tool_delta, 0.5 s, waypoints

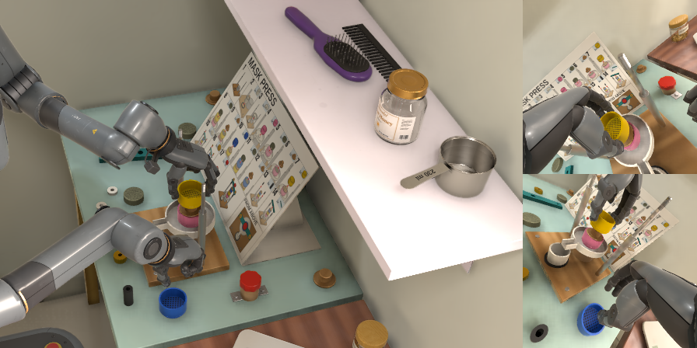R -74 1268 1047, -1 100 0, 72 0 70, 36, tips 17 20 123, 26 73 125, 6 73 124, -13 41 66. L -58 1198 1218, -1 100 0, -94 -1 -33, 51, tips 16 -13 124, 27 -80 125, 6 -81 125, -13 -42 57. Base. Camera 1350, 5 68 73, 100 -8 0

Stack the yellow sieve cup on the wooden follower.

R500500500500500500501t500500500i500500500m500500500r500500500 L500500512501500499486t500489499i500506500m500507499r500501500 B500500500
